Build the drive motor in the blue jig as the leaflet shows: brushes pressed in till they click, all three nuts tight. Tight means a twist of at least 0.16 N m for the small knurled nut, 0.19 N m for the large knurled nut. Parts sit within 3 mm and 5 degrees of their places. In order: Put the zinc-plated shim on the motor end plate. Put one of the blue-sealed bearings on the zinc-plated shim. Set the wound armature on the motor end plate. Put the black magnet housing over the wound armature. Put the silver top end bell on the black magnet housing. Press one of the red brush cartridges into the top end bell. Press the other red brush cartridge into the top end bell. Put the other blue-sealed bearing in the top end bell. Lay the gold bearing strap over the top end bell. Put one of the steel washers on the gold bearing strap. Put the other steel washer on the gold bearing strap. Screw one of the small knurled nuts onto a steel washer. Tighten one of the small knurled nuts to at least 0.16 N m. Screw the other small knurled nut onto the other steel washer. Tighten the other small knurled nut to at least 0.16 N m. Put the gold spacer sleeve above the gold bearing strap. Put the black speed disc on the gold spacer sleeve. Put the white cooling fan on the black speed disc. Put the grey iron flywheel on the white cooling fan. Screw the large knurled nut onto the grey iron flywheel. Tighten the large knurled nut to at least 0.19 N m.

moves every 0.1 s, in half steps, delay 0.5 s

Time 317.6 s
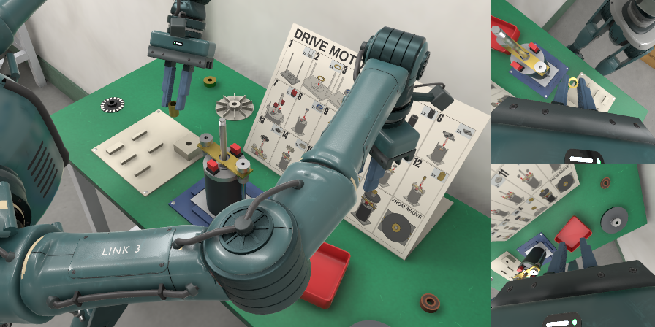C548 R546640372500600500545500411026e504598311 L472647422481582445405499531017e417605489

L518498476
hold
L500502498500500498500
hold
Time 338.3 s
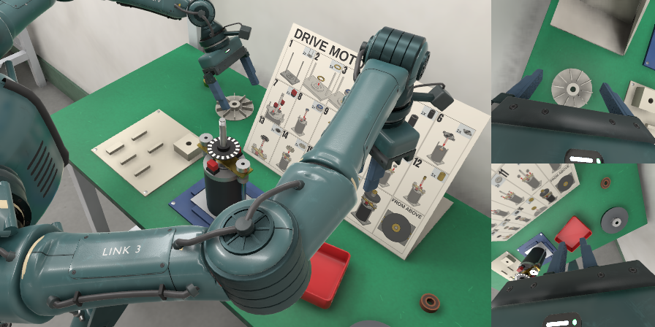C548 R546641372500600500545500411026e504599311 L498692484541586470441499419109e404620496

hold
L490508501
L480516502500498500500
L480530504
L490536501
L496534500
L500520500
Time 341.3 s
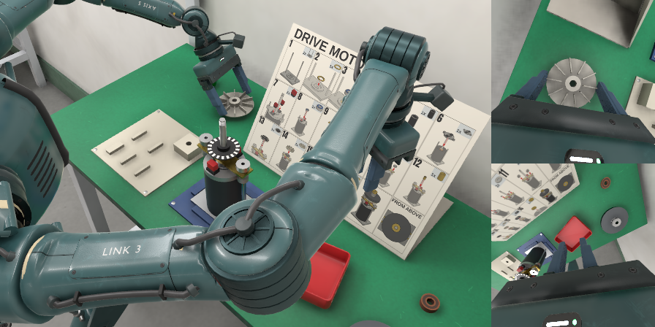C548 R546641372500600500545500411026e504599311 L494694481540586470441500419093e400620497

L485424415498516502500e509468493
L484426417498516502500
L484424417500516500500
L484424417500516500500
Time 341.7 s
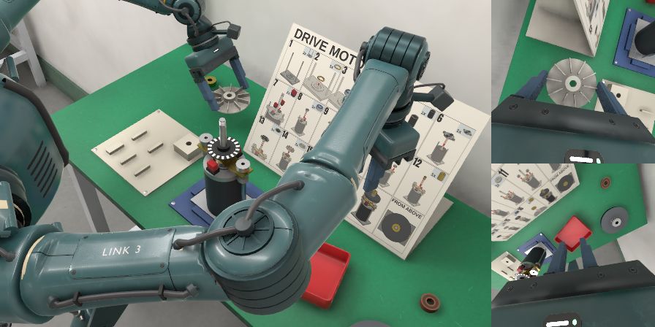C548 R546641372500600500545500410026e504599311 L491678466538586466433500426093e399611497

L486424417500516500500
L486426417498516500500
L486428417498516500500
L486436423500514500500e528458475
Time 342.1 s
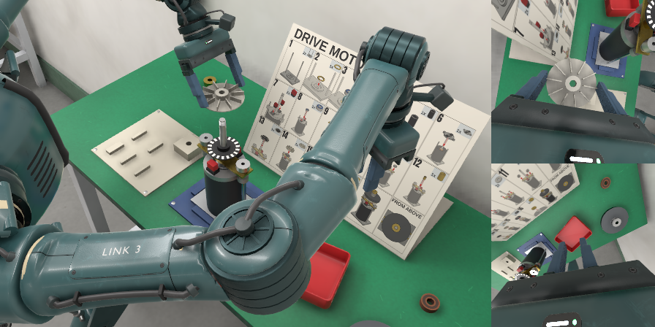C548 R546641372500600500545500411026e504599311 L489662449533586462425500434093e400604496

L491444431500512500500e527460473
L497470450500508500500
L503496474
L505506489
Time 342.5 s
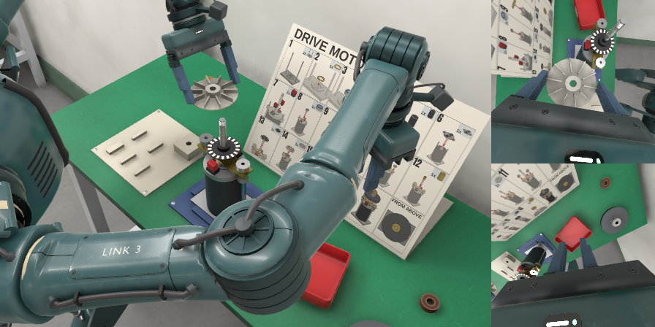C548 R546641372500600500545500410026e504599311 L486646431529586458418500442093e406597492

hold
hold
hold
hold
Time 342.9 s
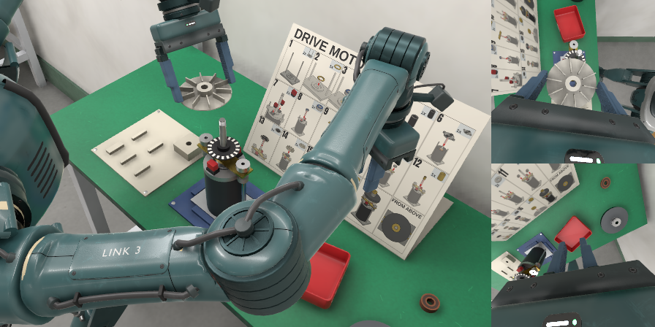C548 R546641372500600500545500410026e504599311 L484637418526586457414500449093e410591488

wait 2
L507500487498500498500
L515502472496500498500
L526504459496502498500
L529504453494502497500
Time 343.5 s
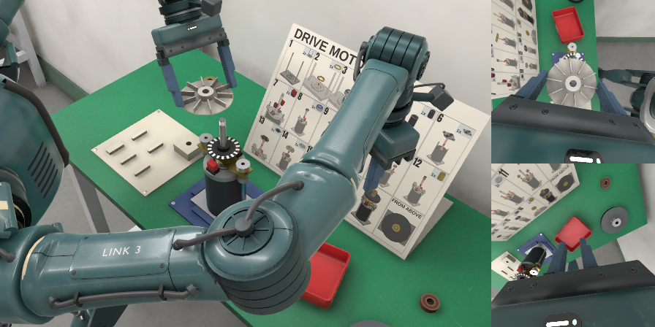C548 R546640372500600500545500411026e504599311 L485638418526586456414500449093e411592488

L526502455494500497500
L519500466
L512500481498500498500
L505500493498500498500
L500500500
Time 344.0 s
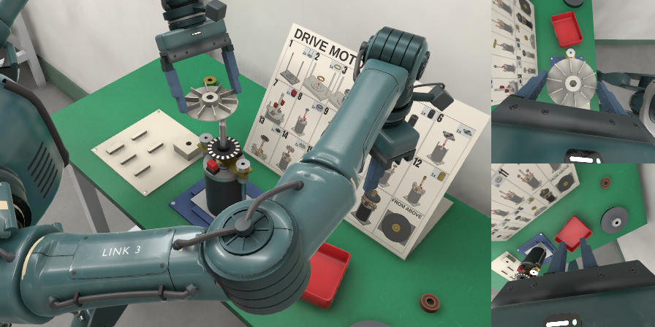C548 R546641372500600500545500411026e504599311 L489638411526585454414499449093e417592485

hold
hold
L500504500
L500510500
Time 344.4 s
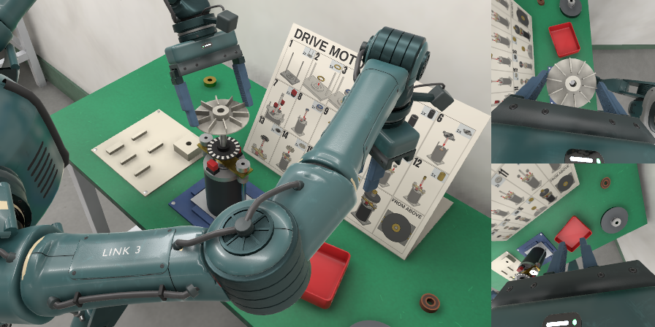C548 R546641372500600500545500411026e504599311 L492639405528583452414499449093e421592482

L500512502
L500512502
L498512502
L500512500502500502500
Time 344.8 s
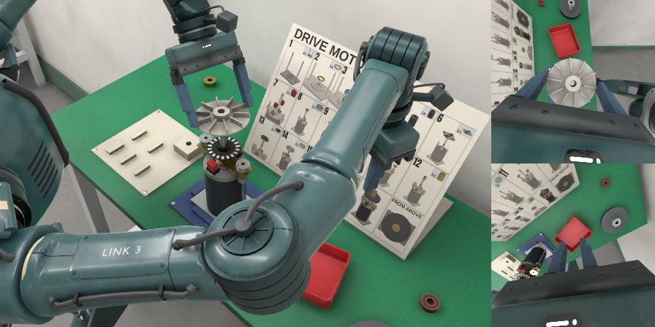C548 R546641372500600500545500411026e504599311 L492639405528583451414499449093e421592483

L500512500507500505500
L500512500511500505500
L500506500508500503500e507482487
L500502500
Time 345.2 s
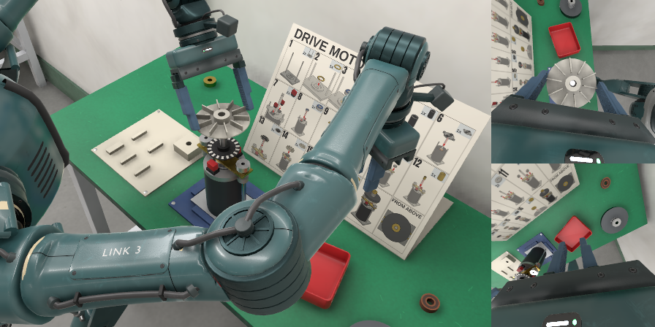C548 R546641372500600500545500411026e504599311 L492641405528583451414499449093e421593483

hold
hold
L500516500
L500534500
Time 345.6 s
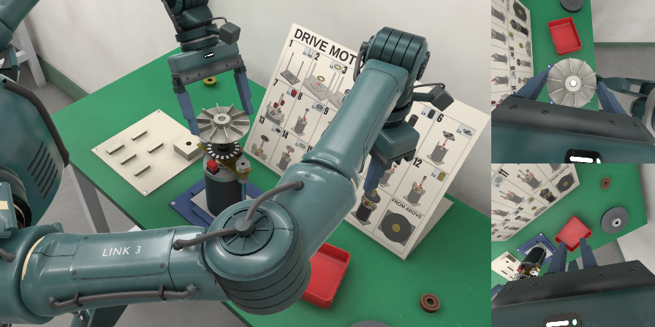C548 R546641372500600500545500411026e504599311 L492644405526586455414500449093e423591481

L500546500
L500546500
L500534500
L500518500
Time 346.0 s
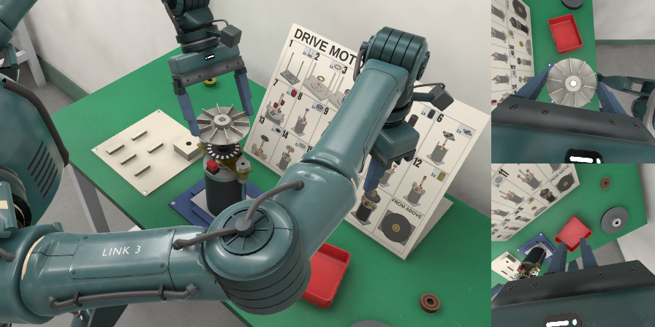C548 R546641372500600500545500411026e504599311 L492644405526586456414500449093e423591481

L500506500
hold
hold
L500500500500500500511
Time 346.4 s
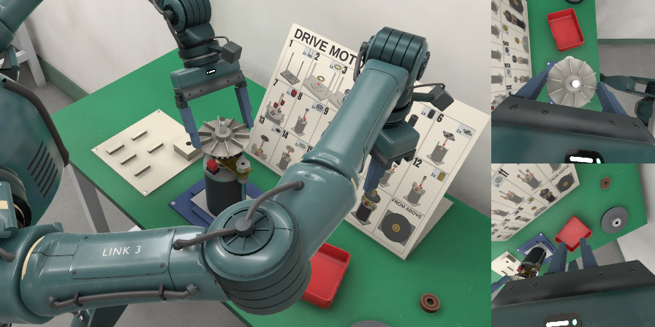C548 R546641372500600500545500411026e504599311 L492653405525586456414500449093e424595481

hold
hold
hold
R500502498500502500500 L500498500
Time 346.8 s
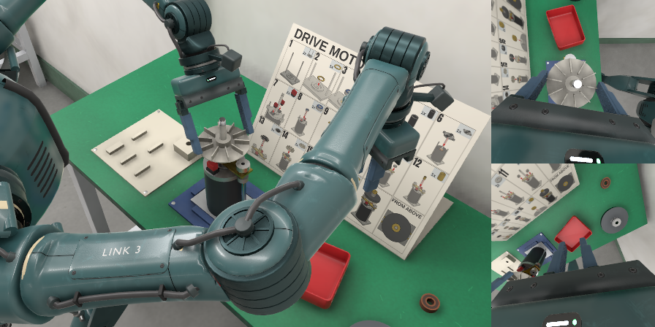C548 R546641372500600500545500411026e504599311 L492654405526586456414500449093e424595481

R499508492500512504500 L498492504
R500516482501526508526 L495484509
R501526470501542512500 L490482519
R502534462501554514500 L483486532
R502538458502558516500 L475498549
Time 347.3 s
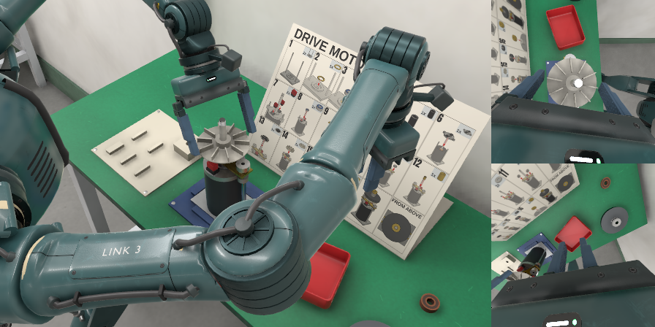C548 R546641372500600500545500410026e504599311 L492654405526586456414499449104e424595481

R502538458502560516500 L468508562
R502538460502560516500 L463520572e438522540
R502538460502560518500 L460528578e432524539
R502538460504560518500 L466526566e441520530
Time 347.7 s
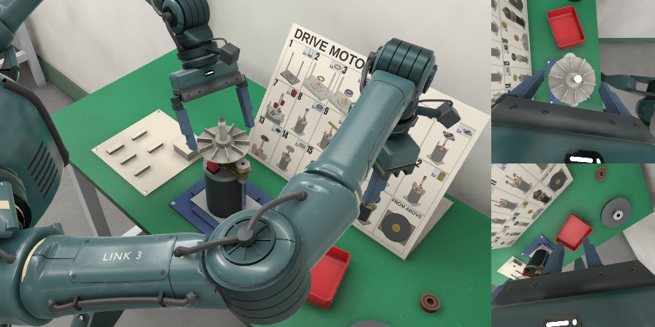C548 R546645368494600501523503403045e504602307 L491651408526586456414500449104e420595484

R502538462504560516500 L477518547
R504538461505560514500e487514455 L488510525
R506538461507560513500
R506536461511560511500
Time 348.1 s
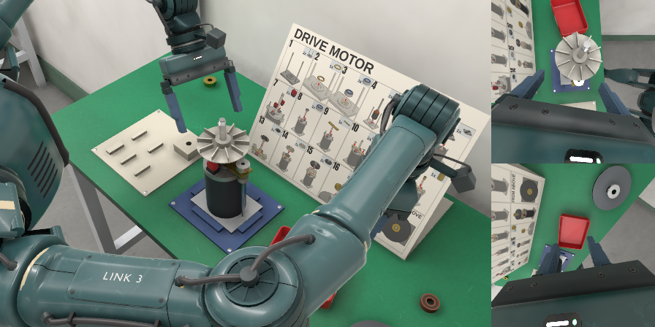C548 R546653359484598508480505402052e503607300 L484654422526586456414500449104e408599492

R506538461513558509500
R508536463513558507500
R508536463515560507500
R510536463517560504500
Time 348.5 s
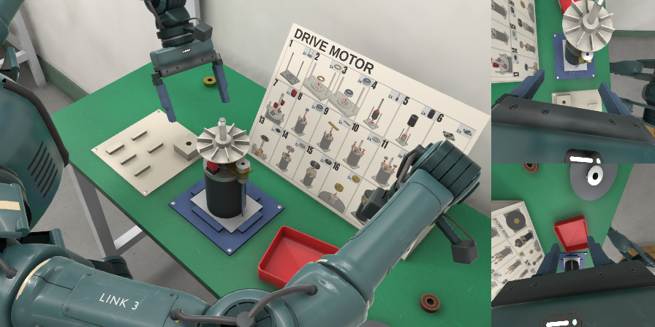C548 R547661351479596520440503420052e501610290 L479657430525586456414499449104e402601495

R510536461517560504500
R512536461517560504500
R512536461515558505500
R510538463515554505500
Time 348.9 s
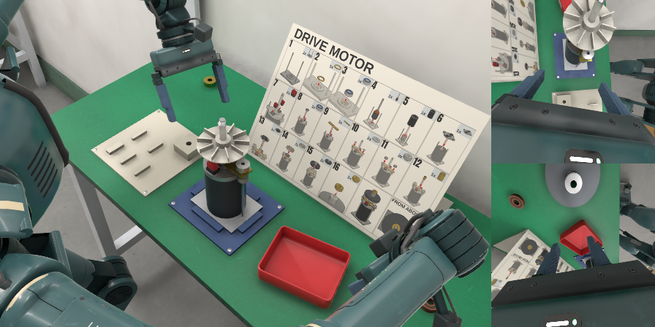C548 R549668343485592537411504454052e495616277 L479657430525586456414499449104e402601495

R509536467513550505500
R508532477508534503500
R503524490504514502500
R500516498 L500500500
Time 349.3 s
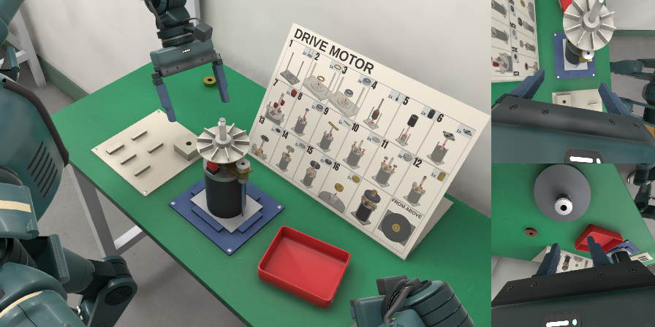C548 R551676335501586551400504496052e486620266 L480657430525586456414499449104e402601495

R500506500
hold
hold
hold
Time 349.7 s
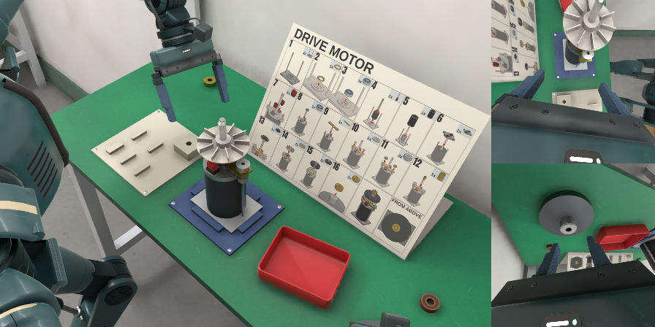C548 R553683329515582555403500526052e481622262 L479657430525586456414499449104e402601495

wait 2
R502512502
R504524504
R504536502
R504538502
R502530500
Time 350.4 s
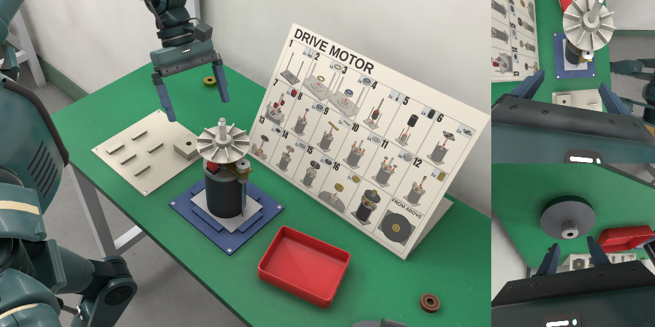C548 R553684329515582555403500526052e481622262 L479657430525586456414499449104e402601495

R500518500
R500508500
hold
hold
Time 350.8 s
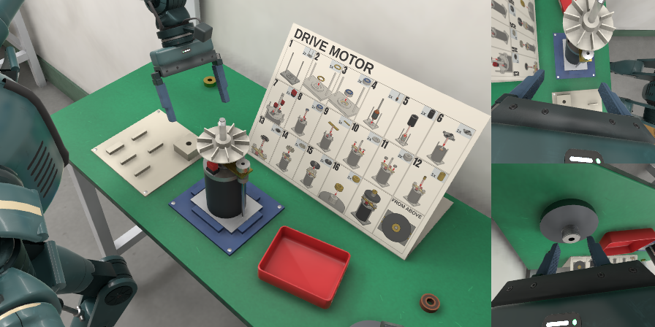C548 R554690329515582555403500526052e483623263 L479657430525586456414499449104e402601495

R500500498500500500460
R500500498500500500460
R500500500500500500460
R500500500500500500462
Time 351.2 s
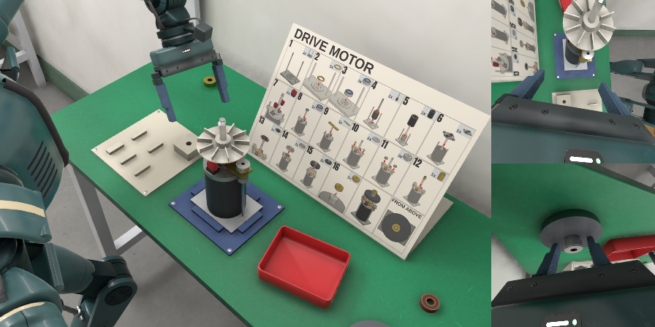C548 R554693329515582555403500526052e484624264 L479657430525586456414499449104e402601495

hold
hold
hold
hold
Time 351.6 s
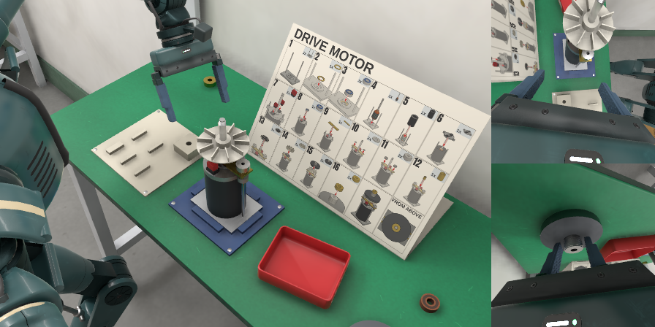C548 R554693329515582555403500526034e484624264 L479657430525586456414499449104e402601495

R500488500e500490498
R498474504
R482444522502496500500
R464418542502490498500
R447400556502486498500
R442402560502484500500
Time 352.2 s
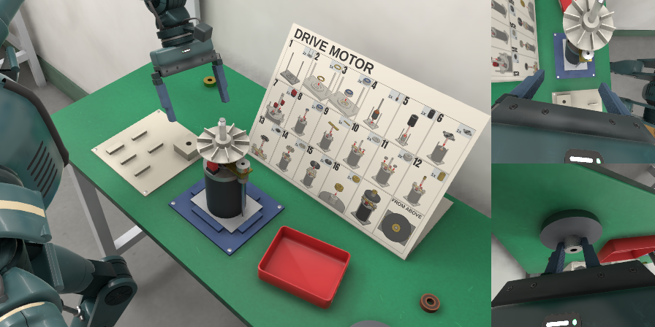C548 R554693329515582555403500526032e484623264 L480657430525586456414499449104e402601495

R438402565504482500500 L498500500
R434406567502480500500
R435406569502482500500
R433410571502482500500
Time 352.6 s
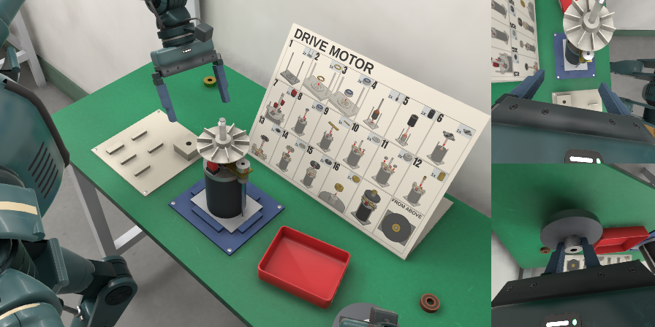C548 R547680336511583555402500520032e481620262 L480657430525586456414499449104e402601495

R431414573504480500500e520474522
R429418574504480500500e523470526
R427422574502480500500e528468533
R425426576502480500500e530468539
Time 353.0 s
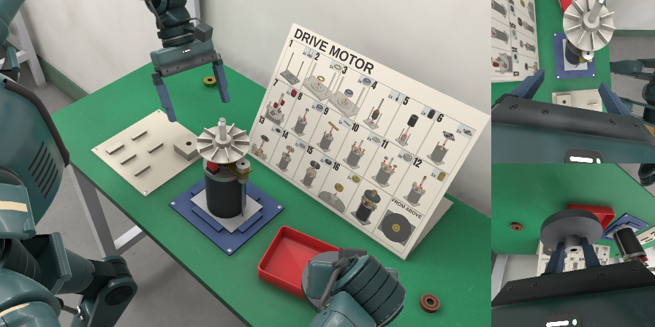C548 R534662349504582556400499508032e482617262 L480657430525586456414499449104e402601495

R425430576502478500500e533466547
R423434576502478500500e534466553
R427438574502480500500e532464559
R435448569502482500500e528466557
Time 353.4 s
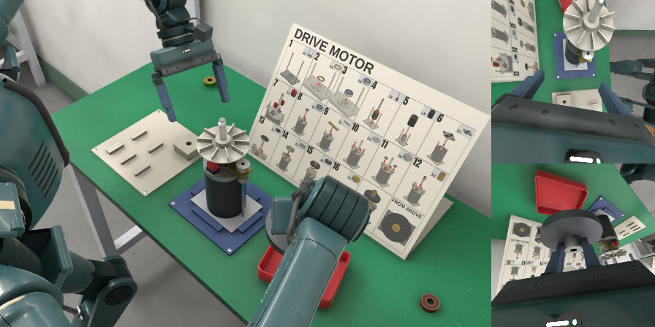C548 R519646365496582557400499493032e487612268 L480657430525586456414499449104e402601495

R457468551e518476542
R479492528502496500500e510492523
R495502509e503498506
Re500500500
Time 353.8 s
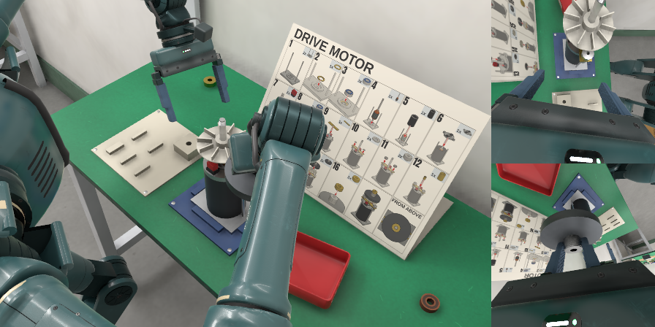C548 R503634381487582556402499478032e494604279 L480657430525586456414499449104e402601495

hold
hold
R500494498502500502500
hold
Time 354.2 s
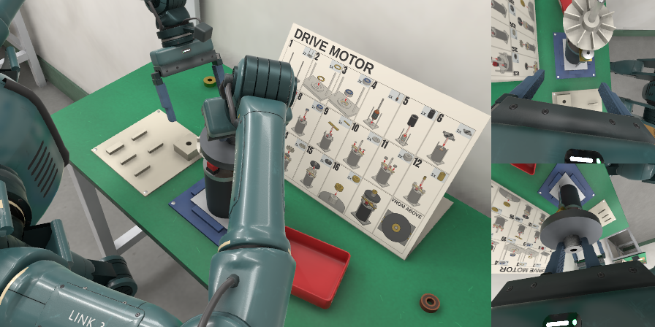C548 R497631389484582555404500473032e497601285 L480657430525586456414499449104e402601495

hold
R497494512
R491494527
R486494540
R483494546
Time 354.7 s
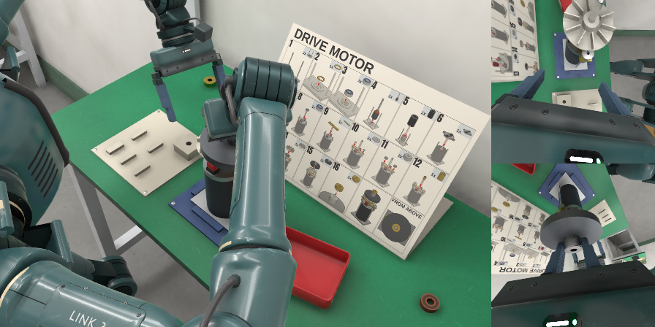C548 R497631388484582556404499473032e497602285 L480657430525586456414499449104e402601495

R483496550502500498500e511478545
R483496550
R484496544
R487498533504500502500
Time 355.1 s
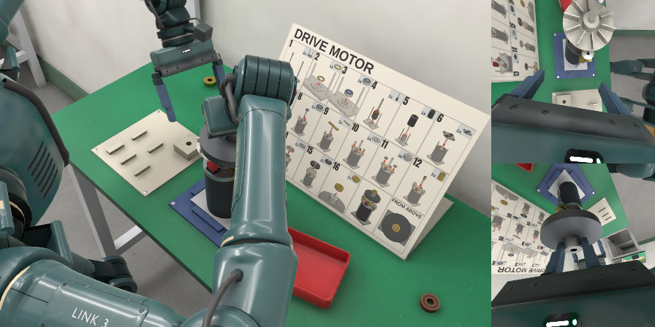C548 R496631392484581556404499473032e498600289 L480657430525586456414499449104e402601495

R494500519508500501500
R498498504512500503500
hold
R500494496
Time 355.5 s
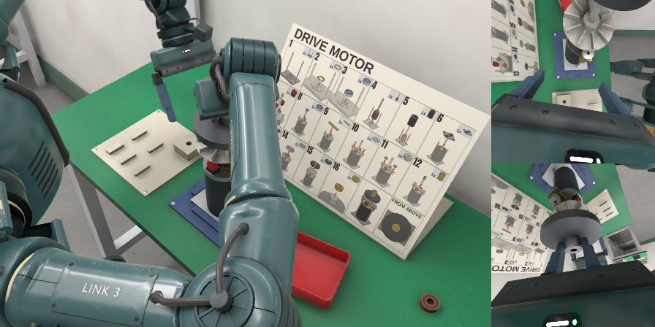C548 R493632403484582556404500473032e501597299 L479657430525586456414499449104e402601495

R498494498
hold
hold
hold
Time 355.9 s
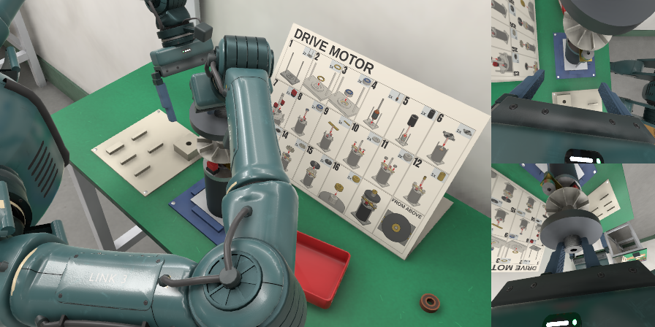C548 R492633406483578560404500473032e501599299 L480657430525586456414499449104e402601495

hold
R498494498
hold
hold
hold
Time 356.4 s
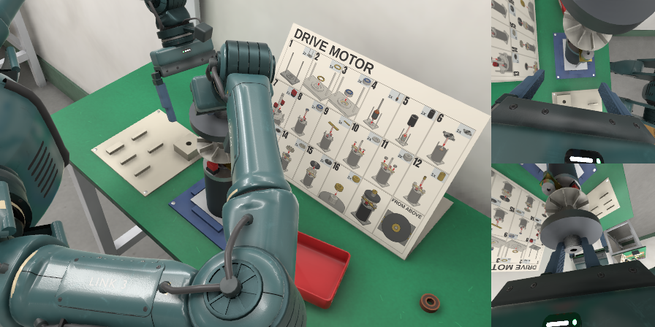C548 R491633406483578560404500473032e501599299 L480657430525586456414499449104e402601495

R500496498
R500500498
R500504498
R500506498
R500506498
R500506498
R498506500498500500500
R498504500492500499500
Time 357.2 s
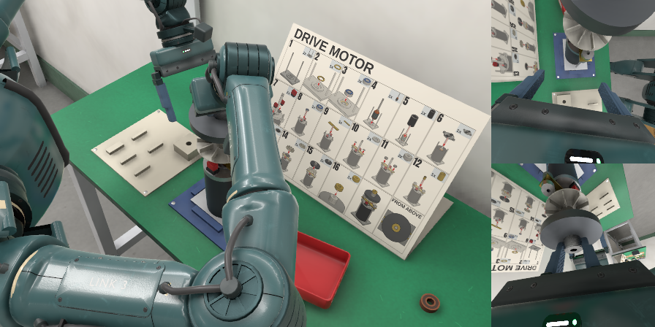C548 R491634406483578560404500473032e501599298 L480657430525586456414499449104e402601495

R498502502492500497500
R500498500496500496500
hold
R500492498
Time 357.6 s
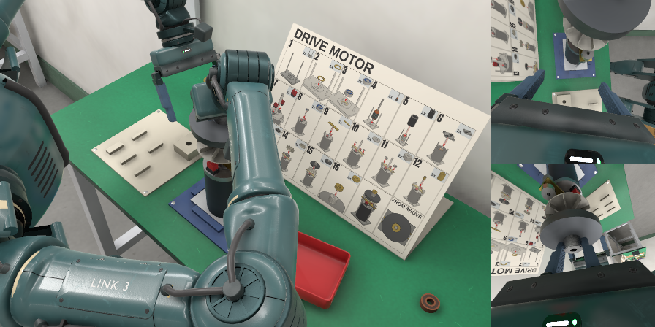C548 R491637406483579560404500473032e502600299 L480657430525586456414499449104e402601495

hold
hold
R498506500
R498518498
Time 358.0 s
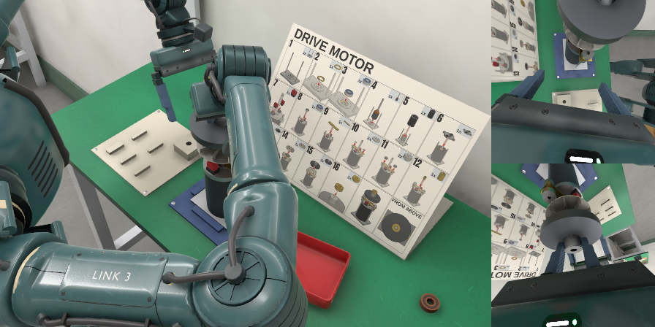C548 R491638407485582556404501473032e502599301 L480657430525586456414499449104e402601495

R498526498
R500522498
R500516500
R498508498
hold
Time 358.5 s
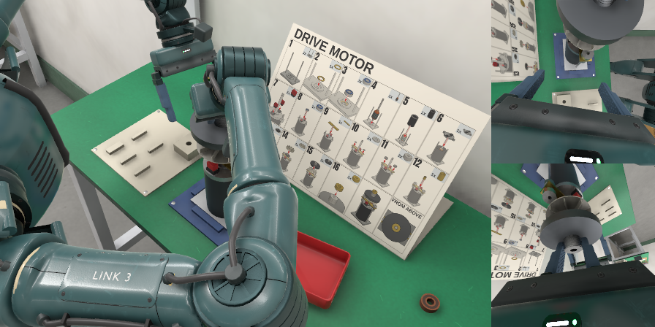C548 R491640407485582556404501473032e502600301 L479657430525586456414499449104e402601495

R500494498
hold
hold
hold
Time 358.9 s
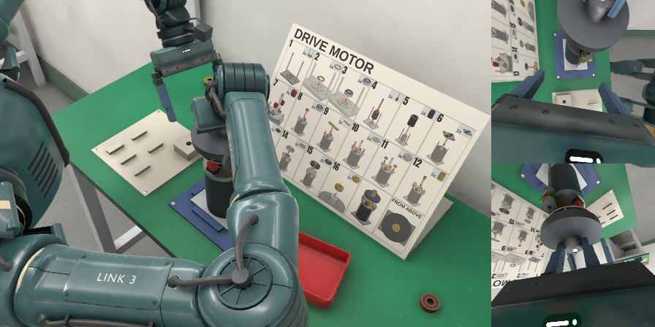C548 R491645407485581556404501473032e503602301 L480657430525586456414499449104e402601495

R498500500500500500512
hold
hold
hold
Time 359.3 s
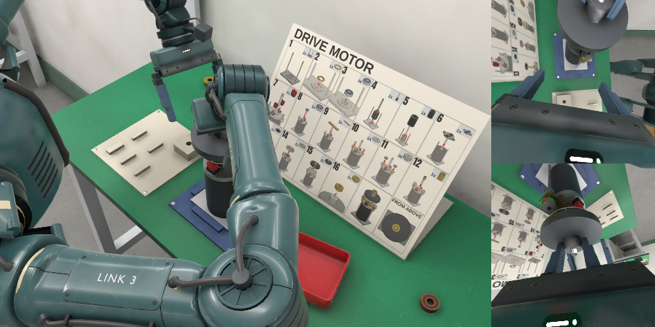C548 R491645407485582556404500473032e503602301 L480657430525586456414499449104e402601495

R500502498 L500502504500498500500
R501492494 L500510524502492504500
R505482487 L503520550507486507460
R515480468 L506532582511478511460
R523490447e485504449 L507542604515470513460
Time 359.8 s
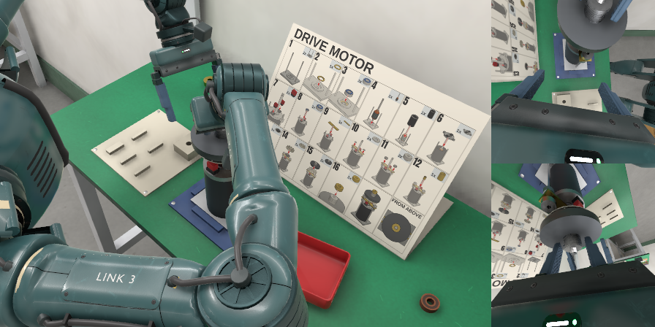C548 R491644407485581556404501473044e503602301 L479657430525586456414499449104e402601495

R530514435e481518436 L506546616518466514500
R531538432e479528434 L504546618518466514500
R533564432 L504548620516466516500
R532578434 L504548618514466519460
